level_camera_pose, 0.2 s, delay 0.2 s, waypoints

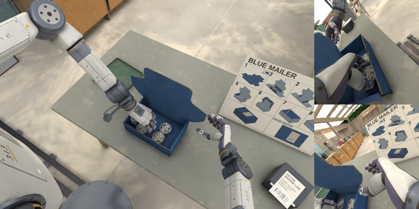R 186 740 354, -68 38 63, 68 0 73, 60, tips 15 9 124, 21 84 125, 4 84 125, -13 85 121, -27 87 109. L -70 835 386, 0 100 3, -88 -1 47, 48, tips 15 -14 124, 21 -78 125, 4 -76 125, -12 -71 122, -27 -73 109. Base. Camera 1656, -1 86 52, 100 1 0
R547685339432538563568500573060t500500500i500500500m500500500r500500500l500500500 L482709347500600503412499547048t500500500i500500500m500500500r500500500l500500500 B500500500

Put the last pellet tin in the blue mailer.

R547685338432537563568500573060t501501500 L483714348501600504412499547033t500481497i500514498m500506499l500499500 B500499500
